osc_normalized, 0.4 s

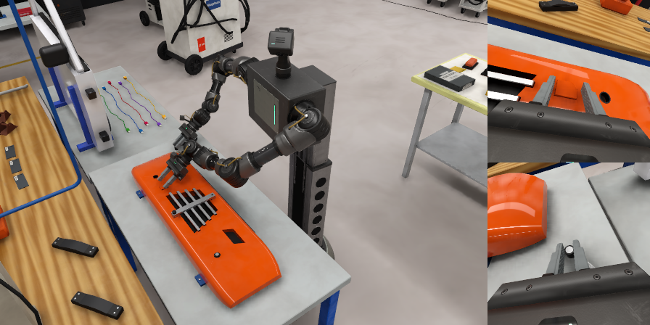R 430 -486 18, 83 11 -54, 13 -99 0, 18. L 604 -140 92, 84 10 -54, 13 -99 1, 51. Base. Camera 850 1315 1344, -32 -71 -63, -89 45 -4

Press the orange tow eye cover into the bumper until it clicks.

[0.001, 0.001, 0.055, 0.000, 0.000, 0.000, 1.00, -0.014, 0.151, -0.006, 0.058, 0.008, -0.199, 0.08, 0.000, 0.000, 0.000]
